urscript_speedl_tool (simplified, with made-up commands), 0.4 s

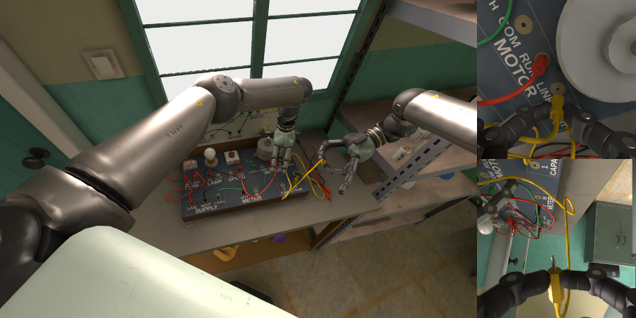R 265 470 367, -82 53 -20, 34 18 -92, 8, tips 0 -15 129, 23 96 134, 0 11 130, -23 96 134. L 179 595 511, 6 100 -7, 29 5 95, 5, tips 0 13 144, 23 -87 141, 0 -10 146, -23 -79 145. Base. Head 22 50. Camera 684, 0 77 64, 100 0 0

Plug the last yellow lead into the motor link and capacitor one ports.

right: speedl(in_tool([0.000, 0.000, 0.000, 0.00, 0.00, 0.00]), a=5)
right: rq_move(255)
right: set_thumb([0.000, 0.000, 0.000])
right: set_index([0.000, 0.000, 0.000])
right: set_middle([0.000, 0.000, 0.000])
right: set_ring([0.000, 0.000, 0.000])
left: speedl(in_tool([0.001, 0.001, 0.005, 0.00, 0.02, 0.00]), a=5)
left: rq_move(255)
left: set_thumb([0.000, 0.000, 0.000])
left: set_index([0.000, 0.000, 0.000])
left: set_middle([0.000, 0.000, 0.000])
left: set_ring([0.000, 0.000, 0.000])
set_base([0.000, 0.000, 0.000])
set_head([0.00, 0.00])
